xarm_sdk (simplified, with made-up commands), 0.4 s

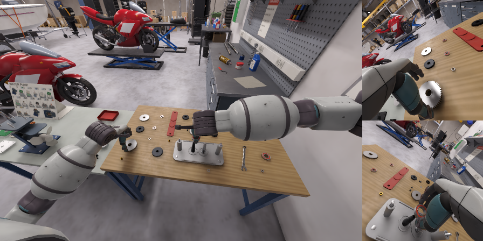R 580 -21 146, 1 -1 -100, 100 -3 1, 40, tips 22 25 153, 34 86 154, 9 85 155. L 560 401 53, 1 0 -100, -96 -29 -1, 98, tips 21 1 153, 34 -117 154, 9 -118 154. Base. Camera 156 10 670, 71 9 -70, 12 -99 0
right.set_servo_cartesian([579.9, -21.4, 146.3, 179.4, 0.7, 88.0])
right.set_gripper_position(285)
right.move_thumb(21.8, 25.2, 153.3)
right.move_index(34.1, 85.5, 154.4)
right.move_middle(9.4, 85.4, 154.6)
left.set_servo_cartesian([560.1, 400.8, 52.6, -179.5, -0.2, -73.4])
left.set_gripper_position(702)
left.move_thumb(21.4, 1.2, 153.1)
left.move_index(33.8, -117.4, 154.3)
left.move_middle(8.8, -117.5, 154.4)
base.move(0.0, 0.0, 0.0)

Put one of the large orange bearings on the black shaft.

right.set_servo_cartesian([568.9, -11.5, 138.6, 180.0, 0.3, 90.0])
right.set_gripper_position(181)
right.move_thumb(21.5, 33.3, 151.9)
right.move_index(33.7, 83.3, 154.2)
right.move_middle(9.2, 81.5, 153.5)
left.set_servo_cartesian([559.9, 400.6, 51.7, -179.6, -0.2, -73.4])
left.set_gripper_position(703)
left.move_thumb(21.5, 2.0, 153.3)
left.move_index(33.8, -117.5, 154.3)
left.move_middle(9.5, -117.9, 154.4)
base.move(-0.1, -0.1, 0.0)
